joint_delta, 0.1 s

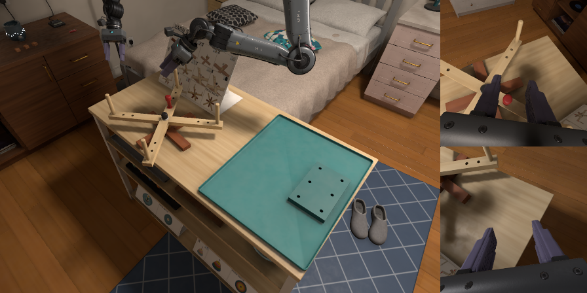R joints 38 88 -85 117 -11 -6 -116, 386 -362 186, 49 37 -79, 60 -80 0, 56. L joints 7 29 -53 128 -7 -65 -146, 379 -19 258, 57 -44 -69, -62 -79 -1, 40. Torso joints 590. Base. Camera 948 739 825, -52 -44 -74, -64 76 0

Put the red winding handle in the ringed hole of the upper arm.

done
